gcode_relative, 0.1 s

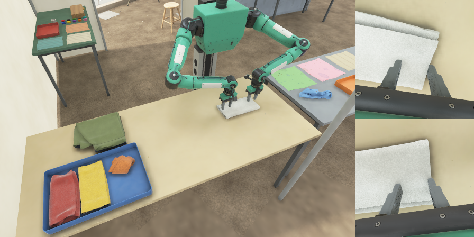R 474 -110 830, 0 0 -100, 6 -100 0, 48. L 468 102 831, -1 0 -100, -6 100 0, 48. Base. Camera 1423 -798 1870, -66 23 -72, 34 94 -2

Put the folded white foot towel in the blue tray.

T1 G91 G1 X0.4 Y-0.1 Z-0.6 A0.0 B0.1 C-0.8 S47.7
T2 G91 G1 X0.0 Y0.0 Z0.0 A0.0 B0.1 C-0.8 S47.8
